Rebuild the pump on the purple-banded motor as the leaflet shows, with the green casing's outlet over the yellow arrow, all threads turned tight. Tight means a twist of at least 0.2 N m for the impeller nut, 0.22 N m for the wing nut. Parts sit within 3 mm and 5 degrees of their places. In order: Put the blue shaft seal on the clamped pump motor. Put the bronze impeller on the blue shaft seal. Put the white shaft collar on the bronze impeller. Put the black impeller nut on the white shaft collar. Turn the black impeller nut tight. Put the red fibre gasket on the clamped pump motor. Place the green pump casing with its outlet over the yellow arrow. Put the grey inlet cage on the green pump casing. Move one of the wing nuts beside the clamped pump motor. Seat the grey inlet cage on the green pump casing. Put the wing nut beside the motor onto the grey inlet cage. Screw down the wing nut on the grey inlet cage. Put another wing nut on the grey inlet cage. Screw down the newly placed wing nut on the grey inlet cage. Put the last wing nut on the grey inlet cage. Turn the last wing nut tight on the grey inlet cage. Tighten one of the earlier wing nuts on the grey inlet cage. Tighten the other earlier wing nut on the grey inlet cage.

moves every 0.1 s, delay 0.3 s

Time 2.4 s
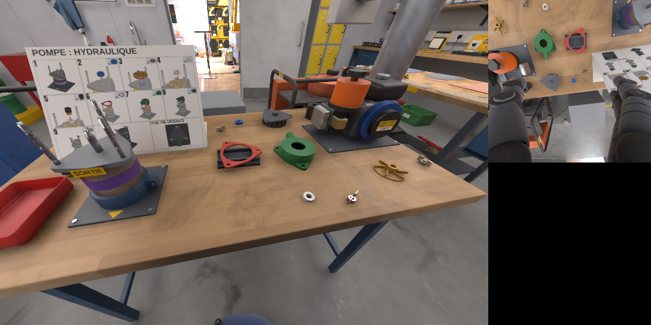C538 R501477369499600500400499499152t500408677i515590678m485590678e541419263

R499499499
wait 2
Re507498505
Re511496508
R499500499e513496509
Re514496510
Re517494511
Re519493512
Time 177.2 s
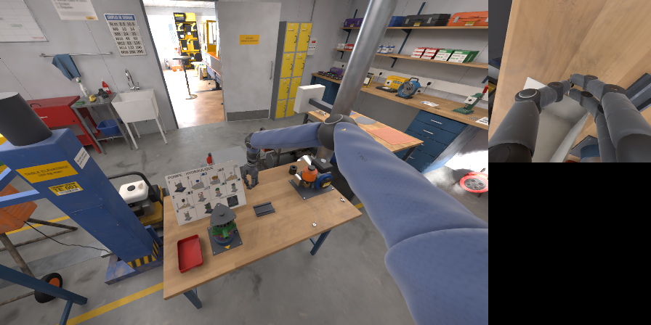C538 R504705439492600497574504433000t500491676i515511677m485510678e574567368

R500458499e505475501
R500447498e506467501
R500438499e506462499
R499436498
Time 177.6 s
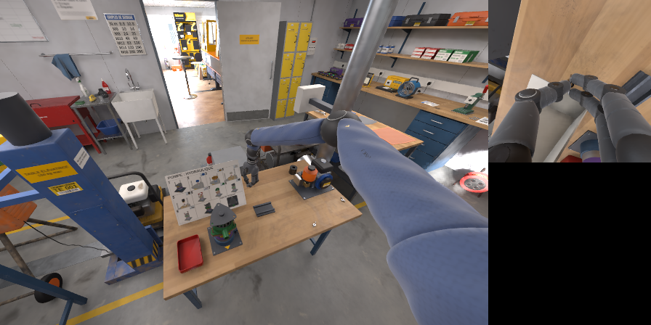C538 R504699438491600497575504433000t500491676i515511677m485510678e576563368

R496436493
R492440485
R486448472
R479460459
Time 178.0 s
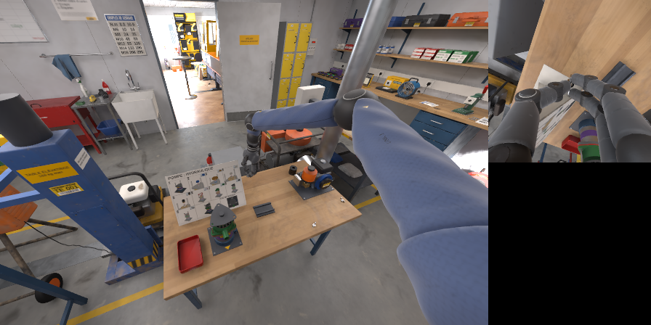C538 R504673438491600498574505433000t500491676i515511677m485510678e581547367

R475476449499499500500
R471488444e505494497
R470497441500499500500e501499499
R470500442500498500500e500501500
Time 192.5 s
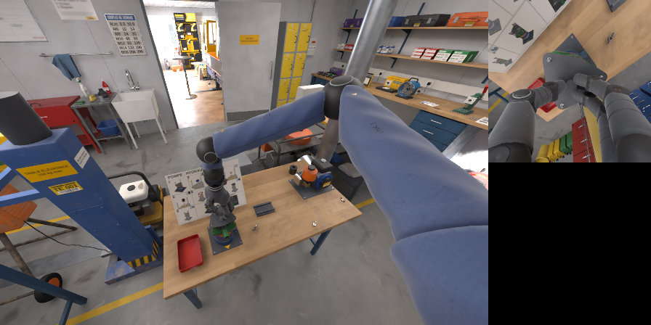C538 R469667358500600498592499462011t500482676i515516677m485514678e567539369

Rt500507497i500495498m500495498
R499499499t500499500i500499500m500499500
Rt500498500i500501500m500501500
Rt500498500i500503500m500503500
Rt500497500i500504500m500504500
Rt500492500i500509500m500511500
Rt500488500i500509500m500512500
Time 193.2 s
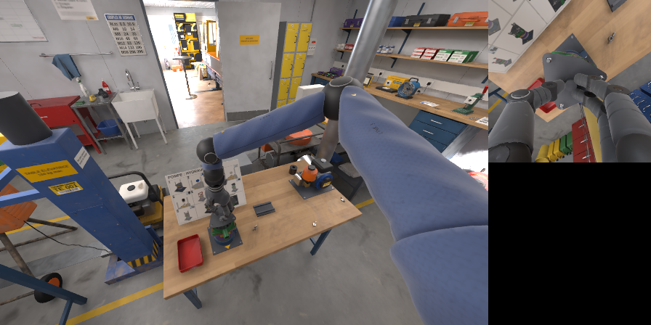C538 R469667358500600498592499462014t500480676i515517678m485515678e567539369

Rt500489500m500509500
Rt500492500m500504500
Rt500498500
Rt500502500
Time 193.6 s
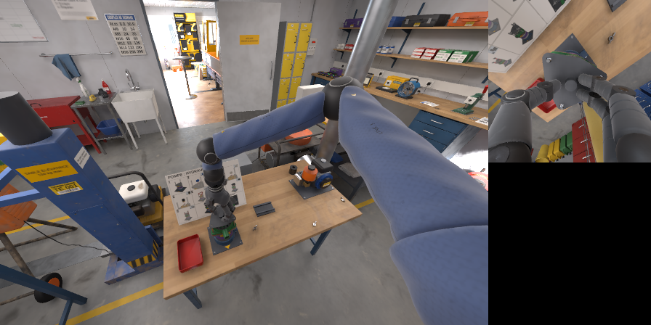C538 R469667358500600499592500462033t500471676i515526678m485526678e567539369

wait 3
R498490499e500490499
R499480499e502485498
R501474499t500501500e506483497
R507476499500501500500
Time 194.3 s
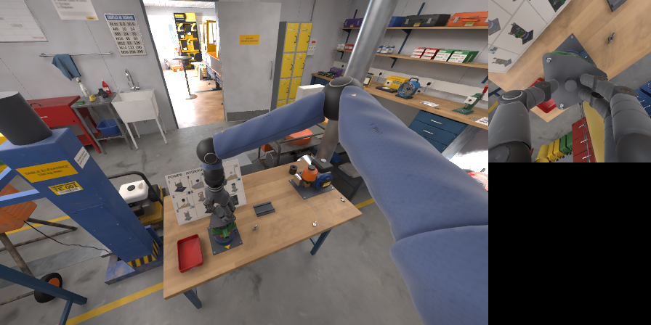C538 R469667358500600498592499462037t500469676i515528678m485528678e567539369

R524485502501505500500
R541497504502509501500
R553504506506511503500
R559508506509511504500
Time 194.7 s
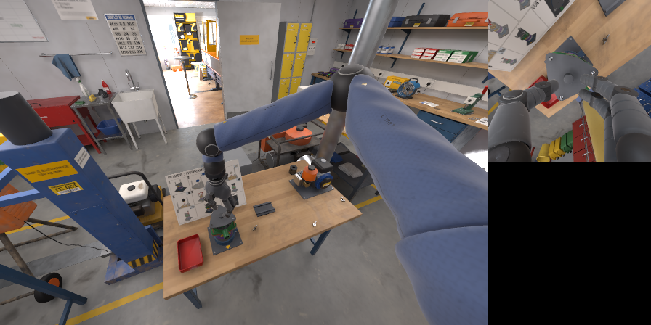C538 R472657358500600499592500460036t500469676i515528678m485528678e570532368

R555520505507511503500e559514485
R545533504503510501500
R531546504497507498500
R519554503492504496500
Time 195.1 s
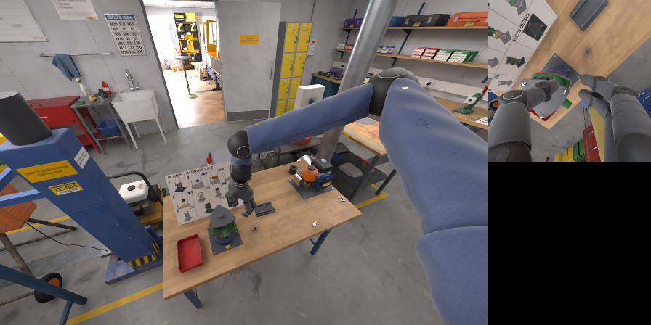C538 R495660361495599509584509446036t500470676i515528678m485528678e594533363

R510552502493502496500e499536503
R505544500495501498500e495530503
R502531499498501499500e497521502
R501519499
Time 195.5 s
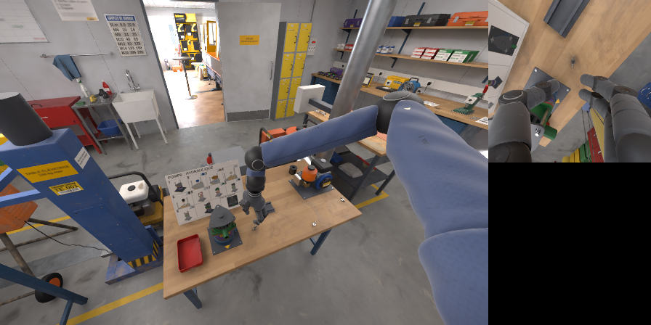C538 R508681364499600503579503438036t500470676i515528678m485529678e605546361

R500510498
R499501499
hold
hold
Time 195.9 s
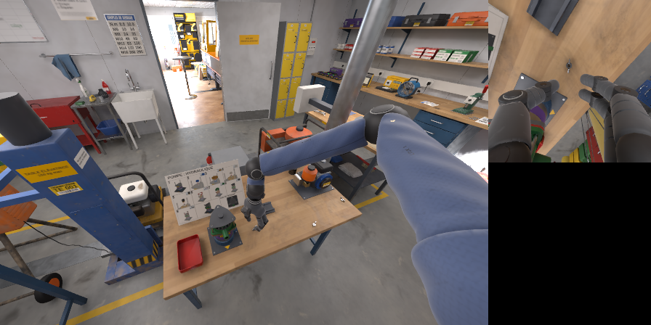C538 R509695363500600499578500438036t500470676i515528678m485529678e603556362

hold
R501507502
R503517505500499500500
R505525507
R505528508
R503526506
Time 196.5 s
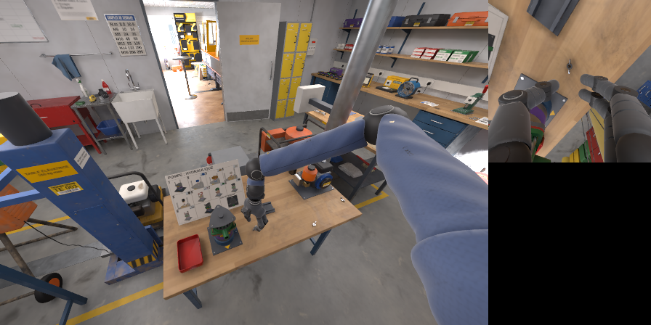C538 R510696364500600500578500438036t500470676i515528678m485529678e603558362

R501521502501499500500
R500516500
R500512499
R499509499
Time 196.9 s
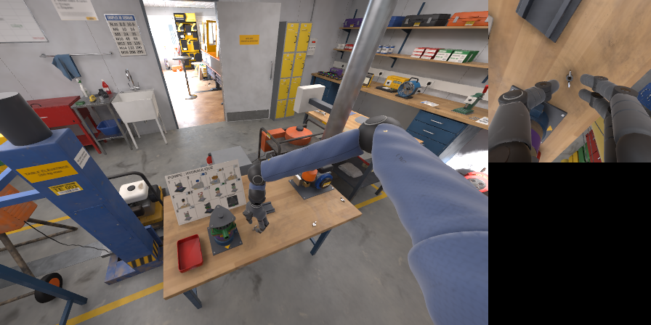C538 R512708367500600499579499438036t500470676i515528678m485529678e603566362

R499506500
R499503499
hold
Rt500501500i500499500m500499500
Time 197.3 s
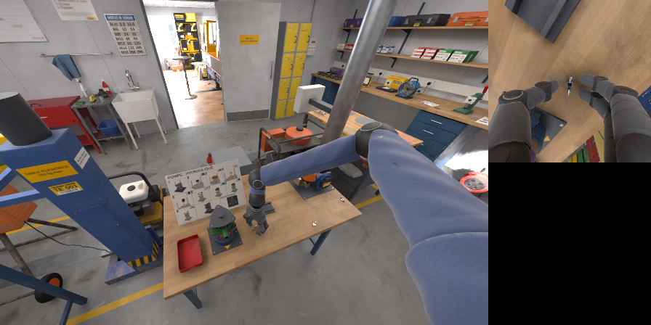C538 R512714368500600500579500439036t500470676i515528678m485529678e602570362

Rt500504499i500497499m500497499
R499500499t500508498i500494499m500494499
R499496499t500512497i500491498m500491498e501497500
R499492499t500512497i500491498m500490498e502494500
R499493499t500509497i500492498m500491498e502495500
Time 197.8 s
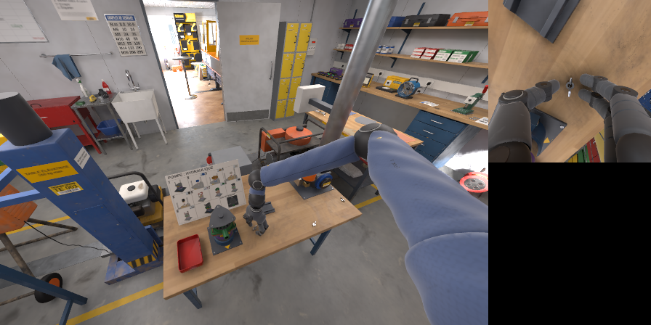C538 R512715368500600500579500439033t500472676i515527677m485527677e602571362

Rt500507499i500493499m500493499
R499498499t500496504i500501503m500501503
Rt500495505i500502503m500502503
Rt500498503i500500502m500500502
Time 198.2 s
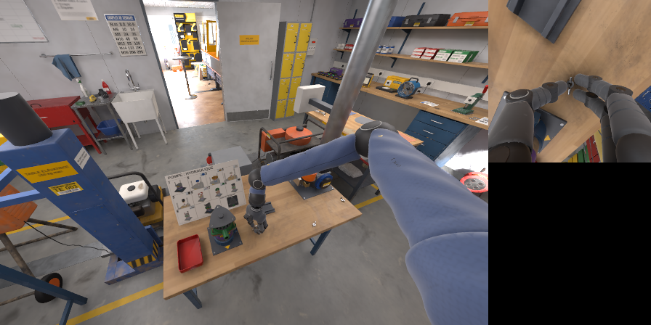C538 R512713368500600500579500439009t500485672i515516675m485516675e602569362

Rt500503501i500496501m500496501
Rt500504500m500495500
Rt500504500i500495500m500495500
Rt500505500i500494500m500494500
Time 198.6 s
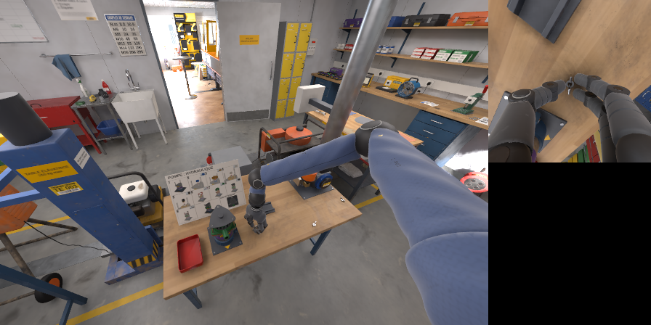C538 R512713368500600500579500439012t500482676i515517678m485516678e602569362

Ri500494500m500495500
Rt500504500i500495500m500495500
Rt500504498i500496498m500496498
Rt500509495i500493496m500493496
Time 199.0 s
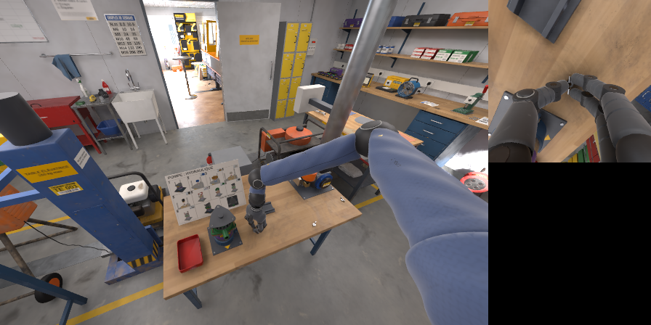C538 R512713368500600500579500439001t500487677i515511679m485511678e602569362

Rt500514492i500489494m500489494
R499498499t500514493i500490495m500490495
R499495499m500490496
R499492499
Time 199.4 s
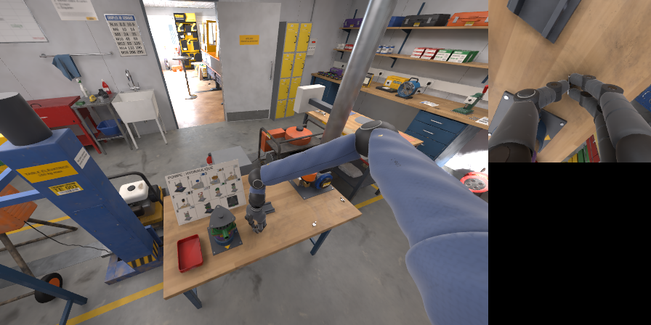C538 R512713368500600500579500439000t500489676i515509678m485509678e602569362

R499490499
R500488499
R500487499
R499488499
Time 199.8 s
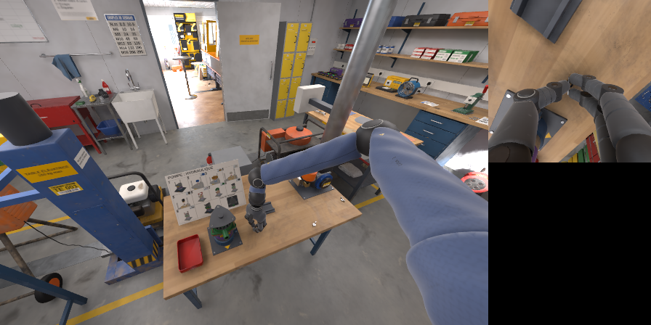C538 R512711368500600500579500439000t500489676i515509678m485509678e602568362

R499490499
R499493500
hold
hold
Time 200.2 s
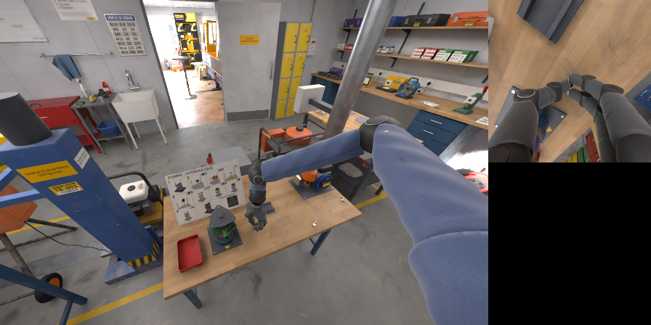C538 R512706368500600500579500439000t500489676i515509678m485509678e603565362

hold
R499488498
R498476498
R496461498
R495450497
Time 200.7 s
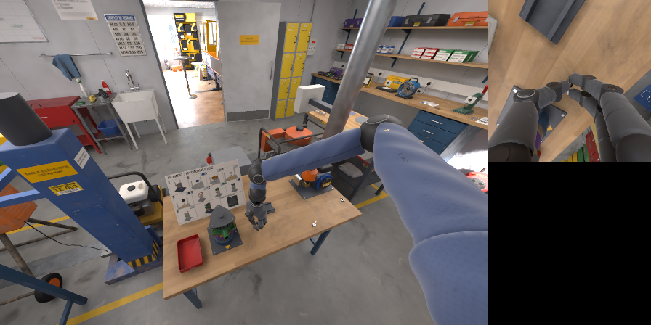C538 R512705368500600500579500439000t500489676i515509678m485509678e604564362

R490444495e499461500
R484442492e493460501
R476444489500500500500e487465502
R469450484e483471503
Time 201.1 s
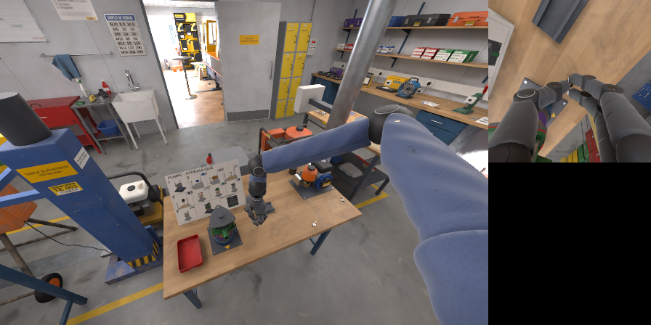C538 R511690367500600501579501439000t500489676i515509678m485509678e606554361

R461457481500500501500e473475505
R453467477501500501500
R448478475
R445488473501500501500
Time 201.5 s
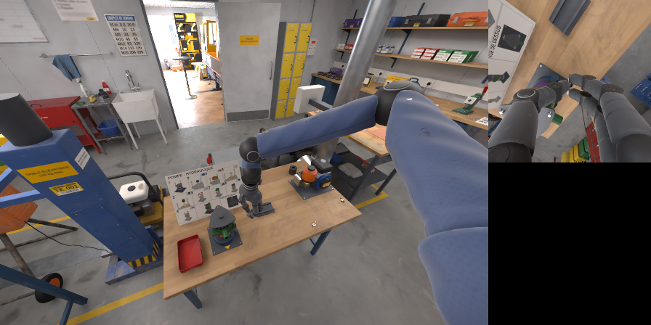C538 R502667363499600501579502439000t500489676i515509678m485509678e600538362

R444494472
R446497472501501502500e449503508
R452502475e454505506
R461506480
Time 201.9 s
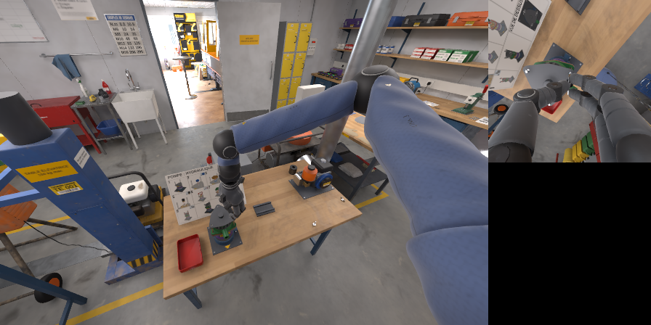C538 R480656352498600503579504439000t500489676i515509678m485509678e580532366

R474510487500500501500
R487511493
R496508497
hold
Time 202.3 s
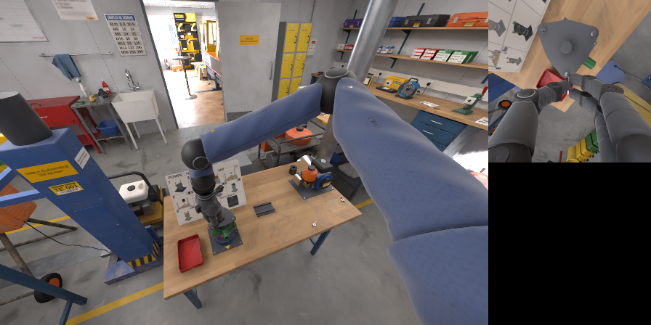C538 R461657342496600504578505438000t500489676i515509678m485509678e559534369

R499499499
hold
hold
hold
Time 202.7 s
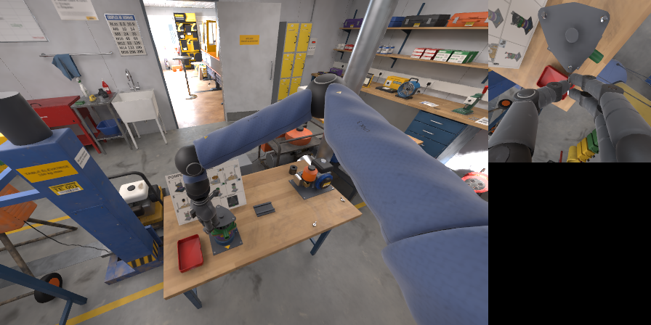C538 R457661340496600504578506438000t500489676i515509678m485509678e555538369

hold
hold
hold
R503500504
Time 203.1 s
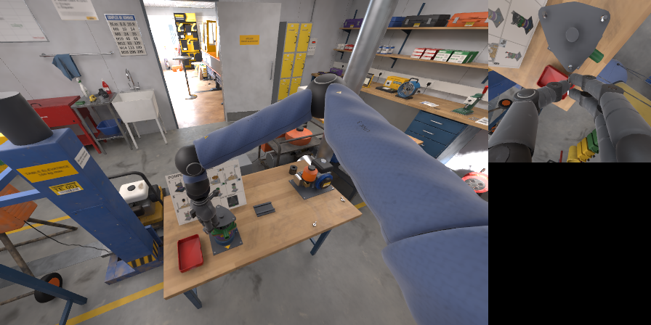C538 R457661340495600504578506438000t500489676i515509678m485509678e555538369

R506501509
R508503511
R508504510
R505505506
R501505502501501500500
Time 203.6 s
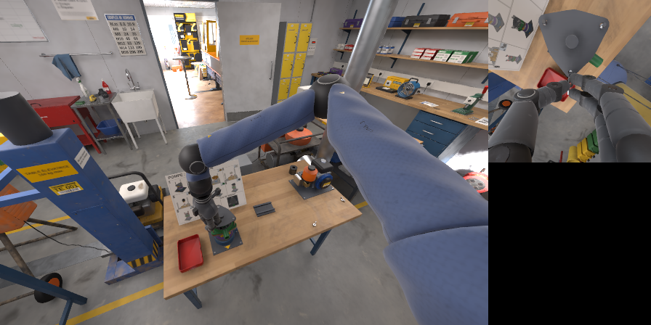C538 R459661343495600504578506438000t500489676i515509678m485509678e558538369

R499504499501508500500
R499502498500516500500
R499500498500520500500
R499500498500521500500t500513495m500489495e497500500
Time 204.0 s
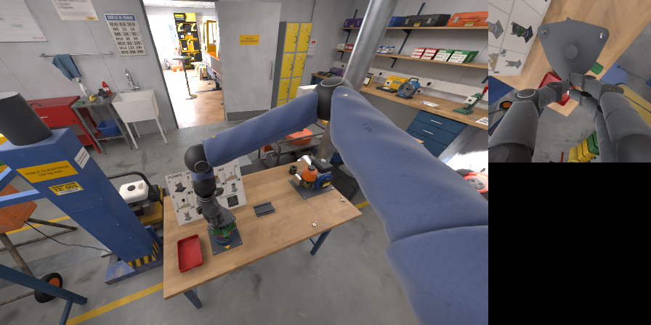C538 R461664346495600504577507436000t500489676i515509678m485509678e560539369

R498500497500521500500e489485498
R497500497500521500500e488483498
R497500499501520500500
R497499500500520500500
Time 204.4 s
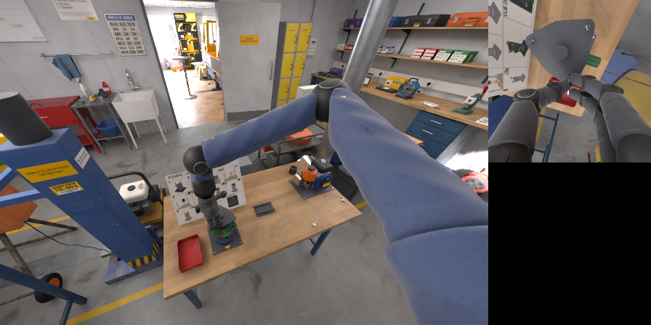C538 R461664346496600505555507417000t500489676i515509677m485509678e560541369

R498500500500520500500
R499499502500520500500
R499499501500521500500e496497499
R500499500500521499500e492482498
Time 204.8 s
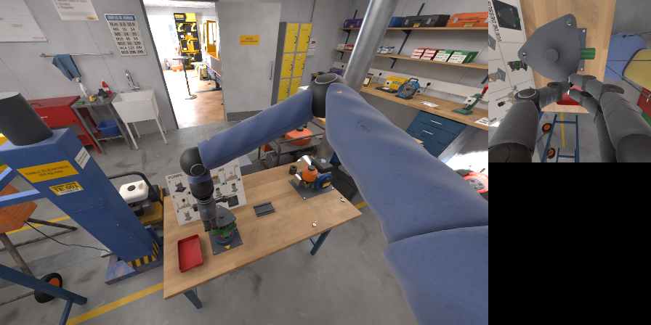C538 R461665346498600506527507404000t500489676i515509678m485509678e556537369

R501498499501520499500e492485498
R501498498500520500500
R500498497500521500500
R498499497500521500500
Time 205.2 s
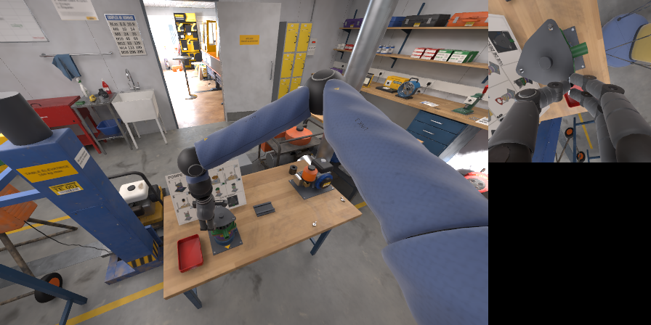C538 R461665346500600506496506400000t500490676i515510678m485510678e553535369

R496499498500520499500e495503501
R496499499500521499500e489489498
R497499500500526500500e490485497
R498500500500532500500
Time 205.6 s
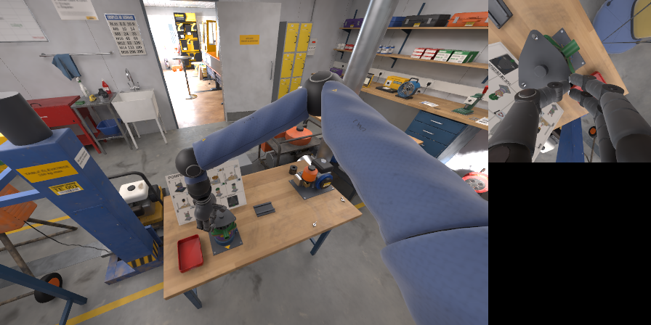C538 R461665345502600506466506406000t500490676i515509678m485509678e552536369

R499501500500534500500
R499501501500532500500e499502500
R499501500500520500500
Re498497499
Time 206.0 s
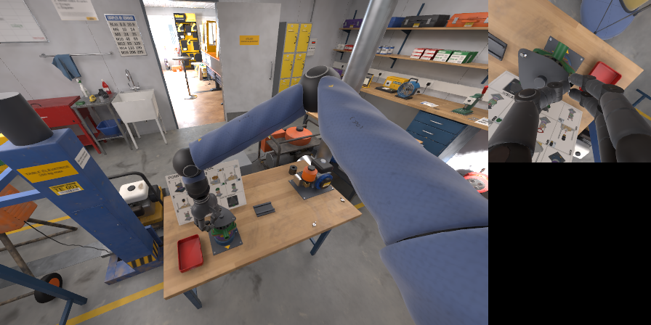C538 R460665346504600505430506428000t500490676i515509678m485509678e549533369

R498501500500501500500
hold
R499501500500500500500t500509496i500492497m500491496
Rt500503499i500497499m500497499
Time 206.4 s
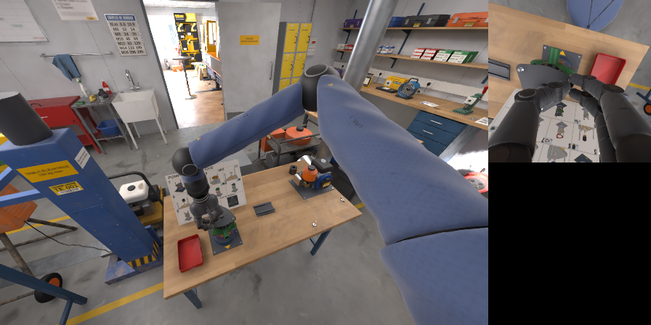C538 R460665346505600504415506447000t500490676i515509678m485510678e548532368

Rt500499500i500501500m500501500
Rt500498500i500502500m500502500
Rt500497500i500503500m500503500
Rt500496500i500504500m500504500
Rt500486500i500512500m500512500
Rt500482500i500513500m500512500
Rt500487500
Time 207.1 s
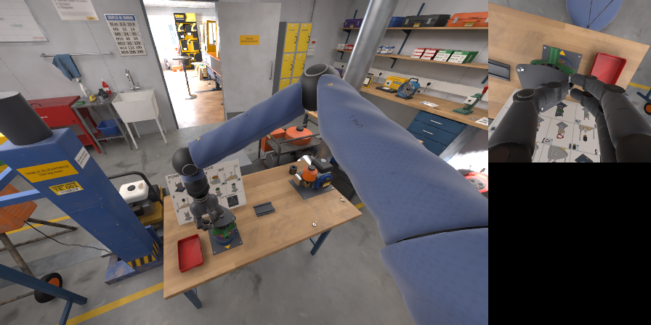C538 R460665346505600504415506448002t500488676i515512678m485512678e548532368

Rt500496500
Rt500501500
Rm500501500
hold
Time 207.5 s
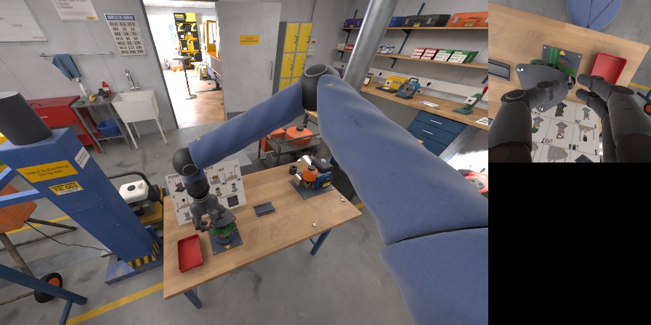C538 R460665346505600504415506447030t500471676i515524678m485524678e548532368

hold
R498500489498500503500
R497500481497500505500
R493500480498500504500
R488499484
R482500489t500502500
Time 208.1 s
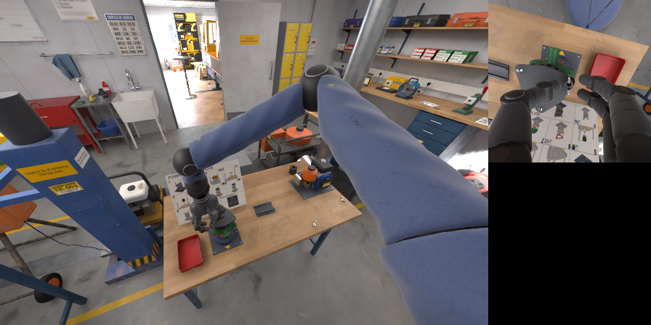C538 R460665344504600502415504447031t500472676i515526678m485526678e550533368

R479500496
R480499505t500505500
R484499513e494500500
R491500518e500498500
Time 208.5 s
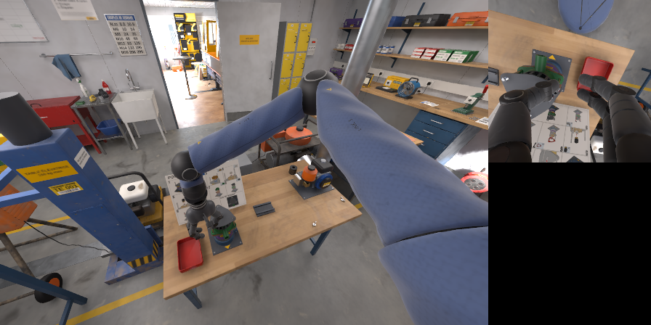C538 R456666338500600501415500447034t500470677i515526678m485526678e547535368

R499500519e509499501
R508500517e514500501
R515499512t500497500e518499501
R518499504e520498501
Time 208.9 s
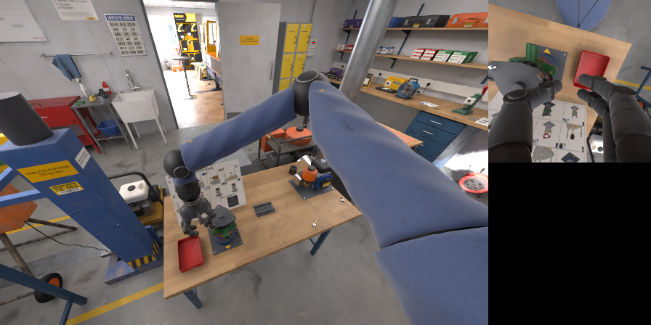C538 R450666342500600500415500448027t500476676i515526678m485526678e543535369

R519500496t500495501
R515500489500500500500t500495501
R510499484t500495501
R502499480
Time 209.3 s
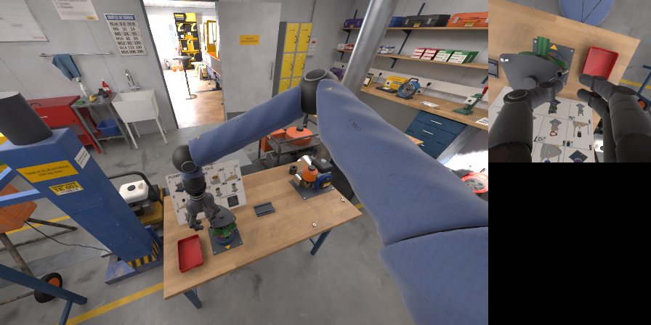C538 R455666347500600500415500447027t500476676i515526678m485526678e550534368

R494499480
R486500485t500501500
R482500490t500503500
R480499498t500505499
